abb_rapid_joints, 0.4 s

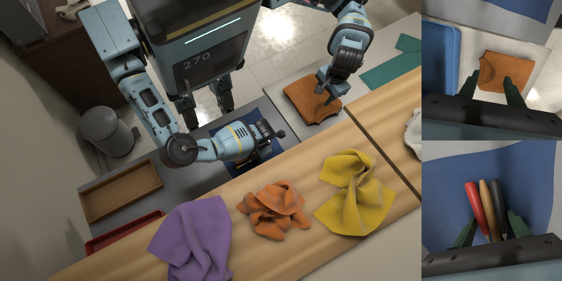R joints 80 2 -109 83 68 -70 -1, 357 49 16, 0 0 -100, 100 1 0, 64. L joints 39 63 -32 128 69 -103 -41, 334 329 191, 0 0 -100, -100 1 0, 50. Torso joints 498. Base. Camera 610 -234 1045, -35 13 -93, 47 88 -6
T_ROB_R: MoveAbsJ [79.6,1.8,-108.8,83.3,68.1,-69.6,-1.1], vmax, fine, tool0;
T_ROB_R: g_MoveTo 64.1;
T_ROB_L: MoveAbsJ [38.6,62.9,-32.0,128.5,69.1,-102.7,-41.1], vmax, fine, tool0;
T_ROB_L: g_MoveTo 50.1;
Set_torso [498.0];
Set_base [0.0,0.0,0.0];

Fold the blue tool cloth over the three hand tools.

T_ROB_R: MoveAbsJ [80.3,2.2,-108.3,84.5,68.7,-70.4,-0.9], vmax, fine, tool0;
T_ROB_L: MoveAbsJ [38.1,59.3,-33.9,127.8,65.4,-103.9,-40.1], vmax, fine, tool0;
T_ROB_L: g_MoveTo 30.1;
Set_torso [498.8];
Set_base [-0.2,0.0,0.0];
